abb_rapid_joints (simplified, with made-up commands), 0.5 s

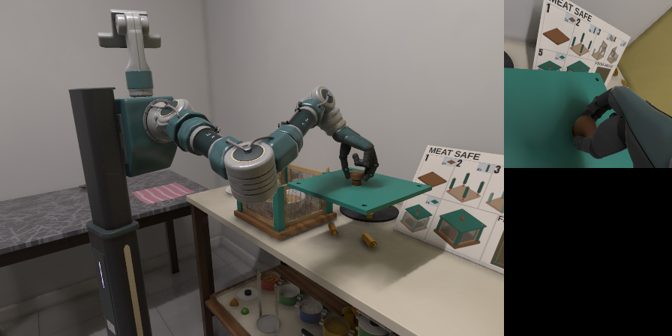R joints 130 113 -111 119 50 -95 61, 342 -552 236, 0 0 -100, 49 -87 1, 30, tips 17 25 126, 21 70 127, 3 69 128, -10 40 66, -22 39 59. Torso joints 698. Base. Camera -478 -891 476, 73 64 -24, 65 -76 -5
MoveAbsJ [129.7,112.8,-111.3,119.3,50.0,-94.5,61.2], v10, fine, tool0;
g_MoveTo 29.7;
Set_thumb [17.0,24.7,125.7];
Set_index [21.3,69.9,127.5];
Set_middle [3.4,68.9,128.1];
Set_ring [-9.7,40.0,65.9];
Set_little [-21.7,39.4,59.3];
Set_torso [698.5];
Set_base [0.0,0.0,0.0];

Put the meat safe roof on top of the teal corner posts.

MoveAbsJ [130.8,99.6,-112.8,128.8,57.7,-105.1,80.5], v300, fine, tool0;
g_MoveTo 14.7;
Set_thumb [17.3,49.5,118.7];
Set_index [20.5,58.1,124.7];
Set_middle [4.3,57.5,124.1];
Set_ring [-9.7,39.9,65.8];
Set_little [-21.5,39.5,59.4];
